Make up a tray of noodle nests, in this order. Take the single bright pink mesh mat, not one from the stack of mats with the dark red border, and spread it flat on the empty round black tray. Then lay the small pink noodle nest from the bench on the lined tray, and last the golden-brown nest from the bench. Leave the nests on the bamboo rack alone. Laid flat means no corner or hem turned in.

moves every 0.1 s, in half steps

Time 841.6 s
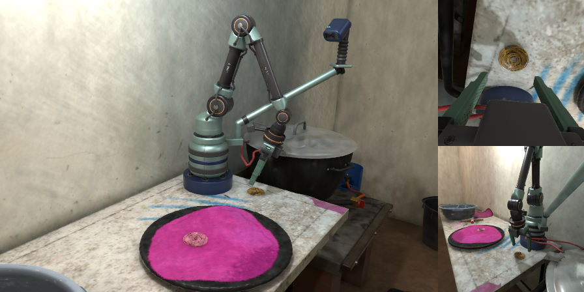C518 R533626551468594511467500406080

hold
hold
R500500500
R500510500500500500497
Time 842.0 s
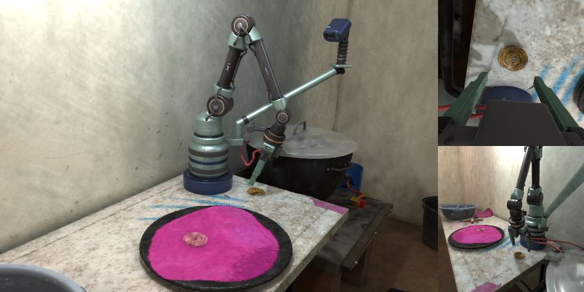C518 R533626551468594512467500406080

R501528499499502499500
R503542497
R504544496500502497497
R503536497
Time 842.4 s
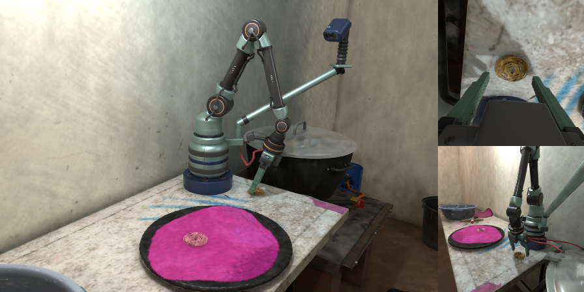C518 R534634550469594511466500406074

R501524499
R501516499
R501512499
R500508500
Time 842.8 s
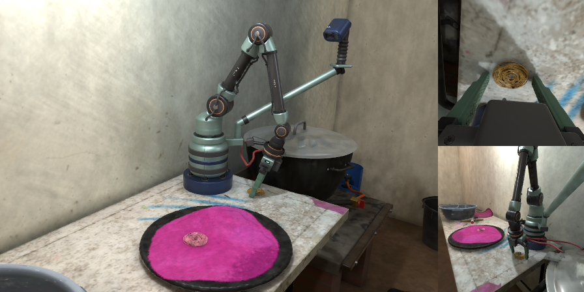C518 R534637550469594511465500406075

hold
hold
hold
hold
R499500499500500500497
